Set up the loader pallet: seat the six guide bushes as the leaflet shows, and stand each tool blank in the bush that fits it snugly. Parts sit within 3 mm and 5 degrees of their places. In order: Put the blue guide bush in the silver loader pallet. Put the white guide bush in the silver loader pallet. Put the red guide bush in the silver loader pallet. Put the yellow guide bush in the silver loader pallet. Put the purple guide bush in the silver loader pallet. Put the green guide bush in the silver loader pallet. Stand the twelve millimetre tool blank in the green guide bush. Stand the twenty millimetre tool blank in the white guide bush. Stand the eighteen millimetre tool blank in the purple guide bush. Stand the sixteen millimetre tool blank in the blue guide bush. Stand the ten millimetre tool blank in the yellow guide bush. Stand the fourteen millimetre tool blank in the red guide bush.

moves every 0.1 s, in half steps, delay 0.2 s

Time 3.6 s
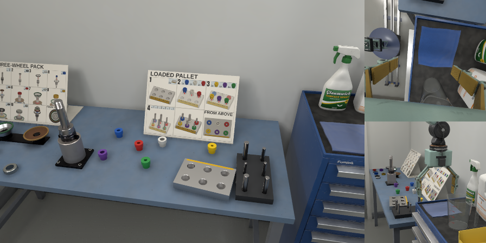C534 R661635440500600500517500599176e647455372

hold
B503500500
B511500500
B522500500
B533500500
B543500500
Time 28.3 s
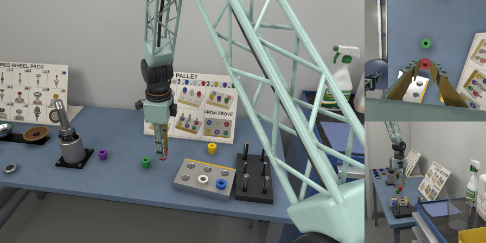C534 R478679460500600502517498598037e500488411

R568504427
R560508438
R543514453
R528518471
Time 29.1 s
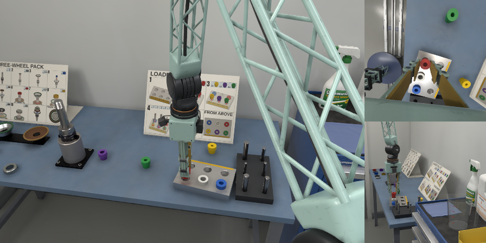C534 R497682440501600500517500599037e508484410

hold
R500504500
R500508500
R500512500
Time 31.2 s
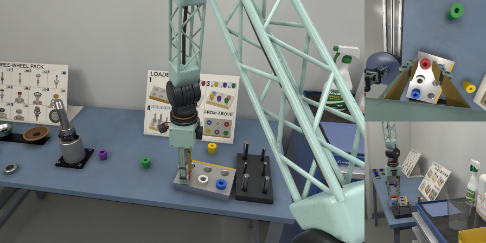C534 R496688441501600500517500599052e506489414

R513446521
R525458541500500500500
R542478569
R555490587
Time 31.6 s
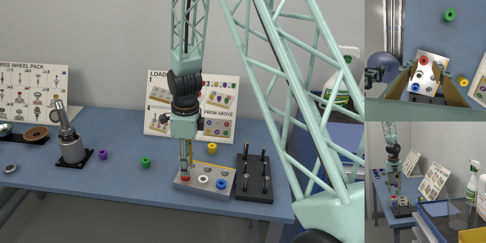C534 R499678445501600500517500599052e511481409

R563502599
R563508599
R562514597
R560518596
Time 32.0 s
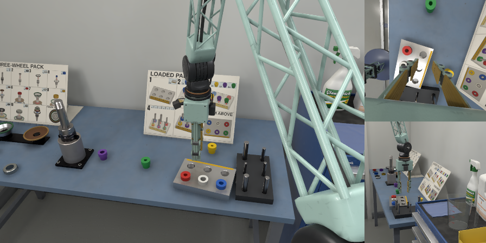C534 R513677467500600498517501599052e523486416

R555524587
R549528578
R537532554
R523528533
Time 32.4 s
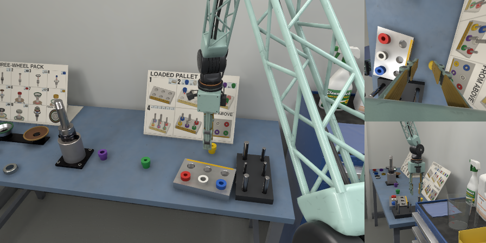C534 R522682482500600498517502598052e532495425

R510518514
hold
hold
hold
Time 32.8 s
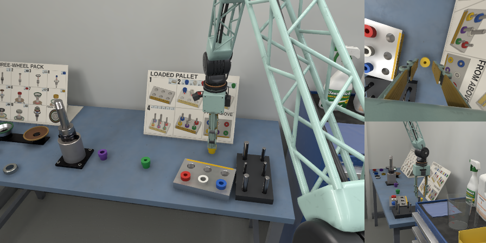C534 R525685487500600499517501598052e534499428

R498514500
R498526498
R500530500
R500520500500500500477
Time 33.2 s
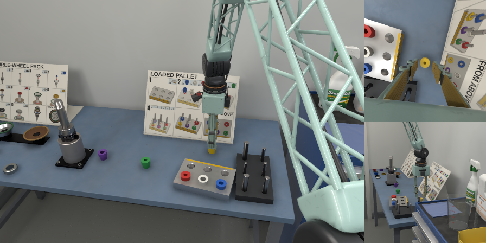C534 R525688487501600500517500599052e533501429

R500510500
R500506500
hold
hold
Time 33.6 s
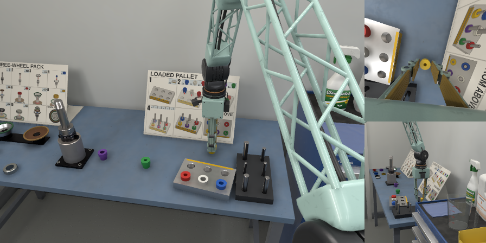C534 R525691487501600500517500599037e533503431

hold
hold
R502484490
R506466477
R511454449
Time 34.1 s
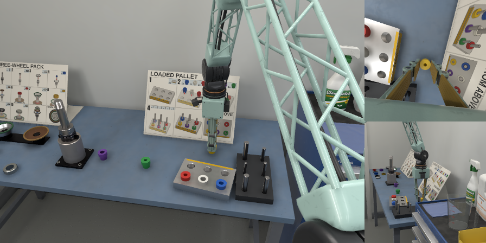C534 R525689486501600500517500599037e533502430

R516456426
R518464412
R519470406
R519482406
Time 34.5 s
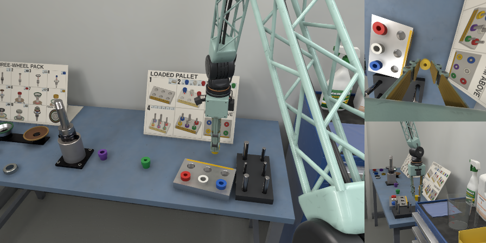C534 R529681470500600502517498598037e535490422

R517488406
R515498415
R515506428
R511514451
